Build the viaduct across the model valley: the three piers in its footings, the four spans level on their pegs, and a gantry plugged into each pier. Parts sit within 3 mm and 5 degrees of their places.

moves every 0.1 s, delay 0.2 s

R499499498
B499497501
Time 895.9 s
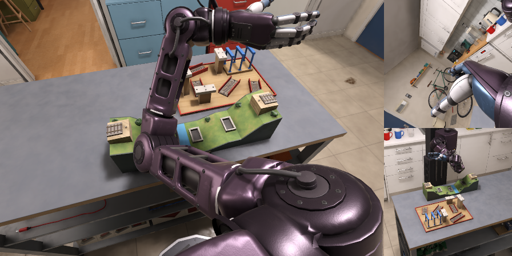C552 R547535347586486550550502414081t513490603i518589604m503590605r489590602l476588586e482592303 E465553

B495491504
B490482508
B486472512
R504500499 B482463516
B477455520
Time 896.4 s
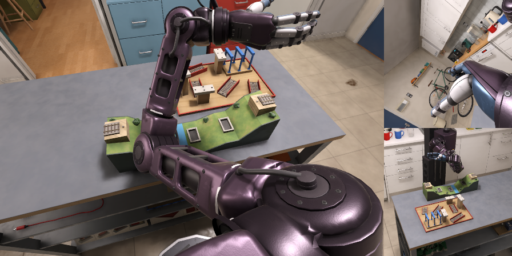C552 R547535346586486550550501414081t513490603i518589604m503590605r489590602l476588586e483591303 E465553

B474448523
B472442525
B470439526
B469437527
B468436528
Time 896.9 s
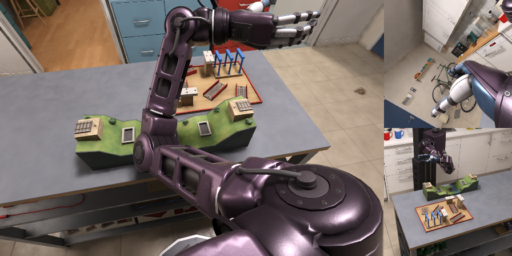C552 R547535347586486550550501414081t513490603i518589604m503590605r489590602l476588586e482591303 E465553

B469435528
B470438527
B472442525
B473447523
B477454520
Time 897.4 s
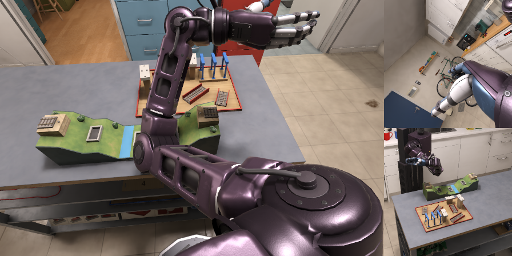C552 R547535347586486550550501414081t513490603i518589604m503590605r489590602l476588586e481591303 E465553

B481462517
B485471513
B489480509
B494489505
hold
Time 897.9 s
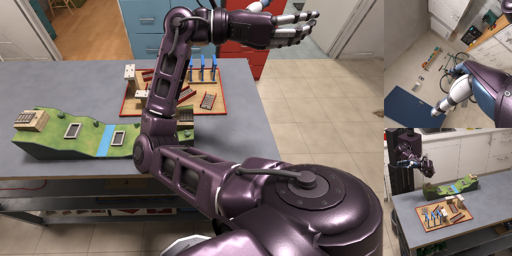C552 R547535346586486550550501414081t513490603i518589604m503590605r489590602l476588586e481591302 E465553

hold
hold
hold
hold
hold
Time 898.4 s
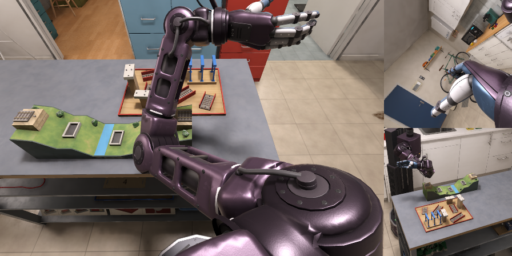C552 R547535346586486550550501414081t513490603i518589604m503590605r489590602l476588586e482591303 E465553

hold
hold
R500497499
R500490499e500491501
R500481499e500482501
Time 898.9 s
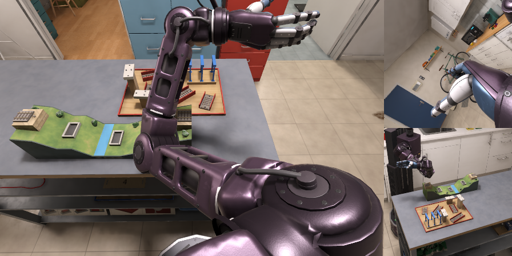C552 R547535347586486550550501414081t513490603i518589604m503590605r489590602l476588586e482591303 E465553

R499473498e500475501
R499471497e500473502
R500474498e500475501
R500477499e500477500
R499479499e500479499
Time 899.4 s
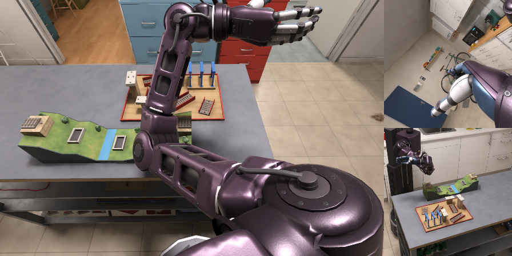C552 R547533347586486550550501414081t513490603i518589604m503590605r489590602l476588586e482590304 E465553

R499485498e501483497
hold
hold
hold
hold
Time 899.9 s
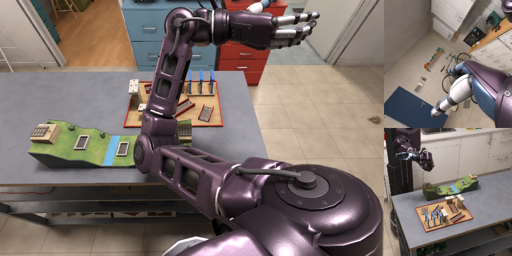C552 R547536347586486550550501414081t513490603i518589604m503590605r489590602l476588586e482592303 E465553

hold
E501500
E516497
E543493
E571488
E585486
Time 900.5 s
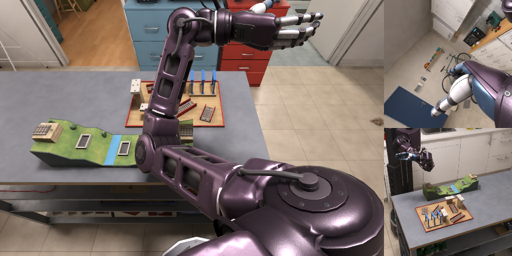C552 R553536344588486545546501411081t513490603i518589604m503590605r489590602l476588586e486592304 E468552

E576488
hold
hold
hold
hold
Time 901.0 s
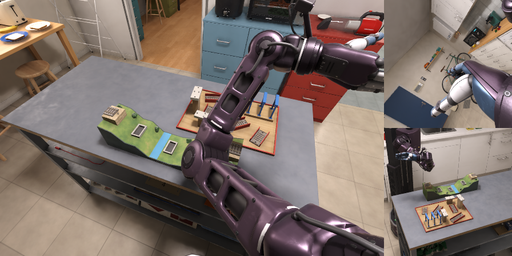C549 R587537320598486514514501401081t513490603i518589604m503590605r489590602l476588586e510593304 E487549

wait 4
Rr500497501
Ri501500500m501500500r500480500l501490505
Ri502500500r501451484l504464503
Rm502500500r502449462l506447484
Rr502467457l505457462
